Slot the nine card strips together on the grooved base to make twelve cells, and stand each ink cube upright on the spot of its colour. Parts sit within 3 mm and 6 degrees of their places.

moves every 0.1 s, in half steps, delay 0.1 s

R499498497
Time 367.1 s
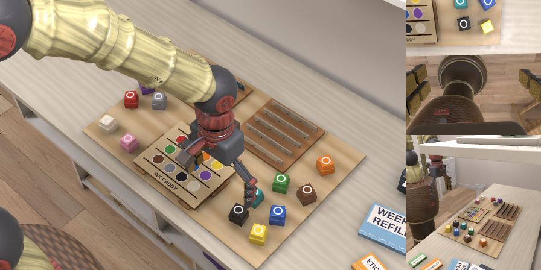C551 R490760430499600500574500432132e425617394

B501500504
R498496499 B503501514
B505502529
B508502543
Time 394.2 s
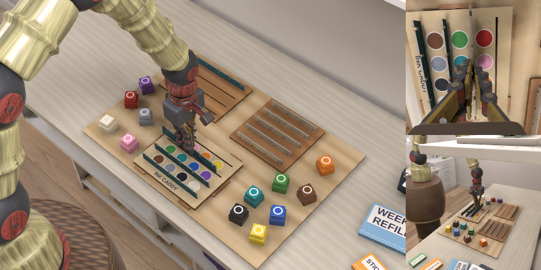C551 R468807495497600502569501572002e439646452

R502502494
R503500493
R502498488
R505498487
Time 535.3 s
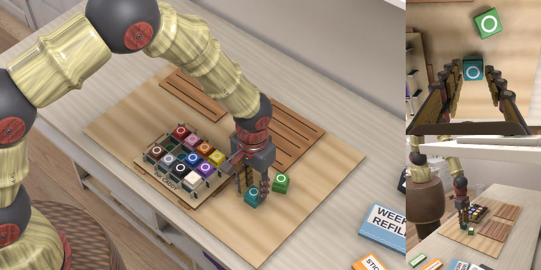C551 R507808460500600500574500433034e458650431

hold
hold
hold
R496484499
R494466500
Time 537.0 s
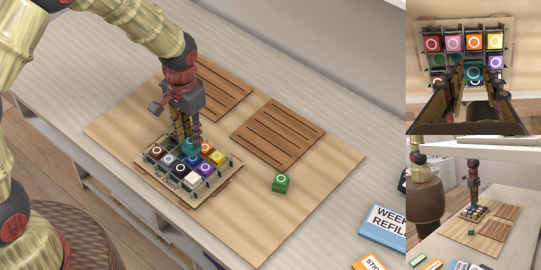C551 R469790488500600499572499431029e431636439

R465528523
R488526508
R499516497
R500506496
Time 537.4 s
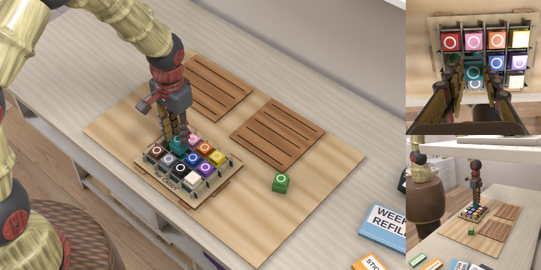C551 R463796492500600499572500431029e430639444

hold
R498498499
hold
hold
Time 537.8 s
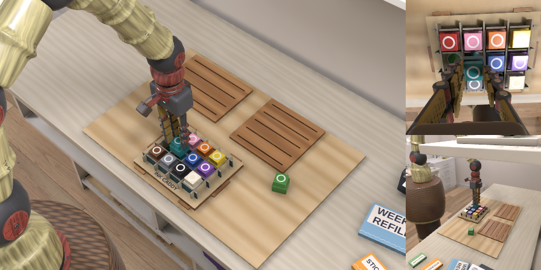C551 R463796492499600499572500431029e430640445

R500504500
R501510498
R501520498
R500522500501502498500
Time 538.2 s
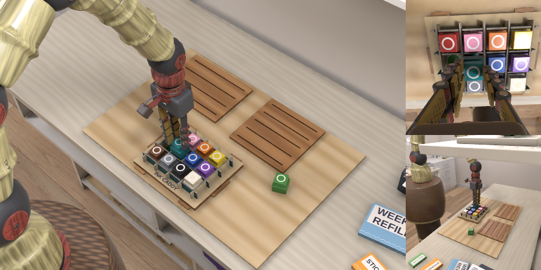C551 R463798492499600499572500431029e431641446

R499522497
R499518497
R499512497
R498506499500500500510
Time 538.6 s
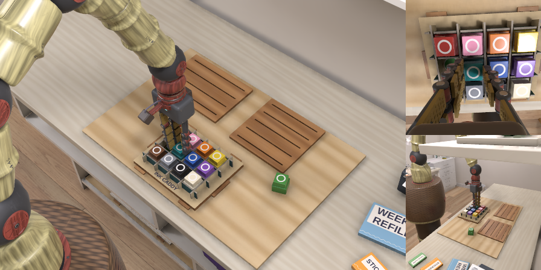C551 R463804492500600499572500430029e432644448

R498502499500500500504
hold
hold
hold
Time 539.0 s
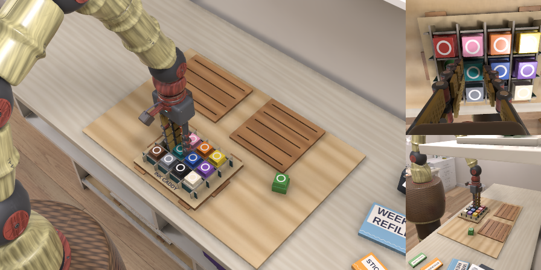C551 R463805492500600499572500430033e433645449

R499498497
hold
hold
hold
R498488499
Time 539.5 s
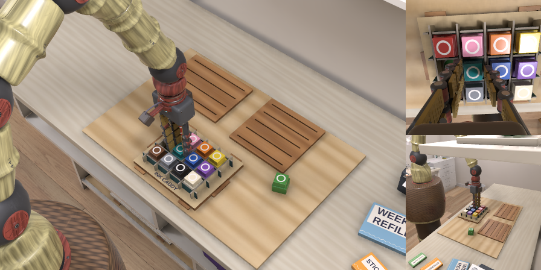C551 R463805492500600499572500430034e433645449

R499480497
R507474494500498500500
R519474488500494500508
R553480478500488500500
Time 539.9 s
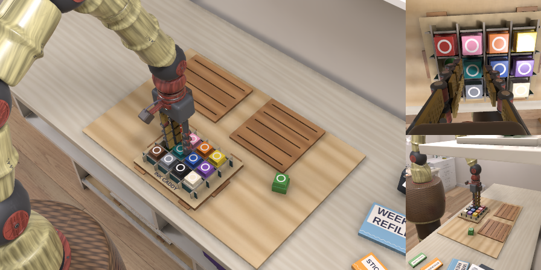C551 R464802492500600499572499431034e432643448

R586488464500484500500
R604496456500480500500
R609498456500478500500
R607500455500478500500
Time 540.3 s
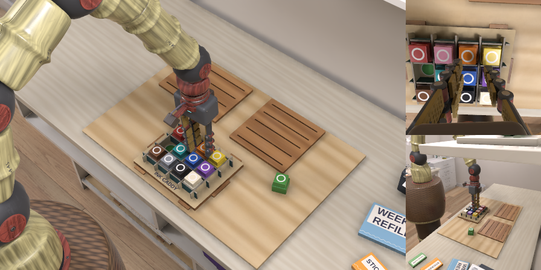C551 R479799486499600500579500439035e440643443

R607498455501478498500
R605498454499478497500
R605500454499480497500
R604500456499480497500
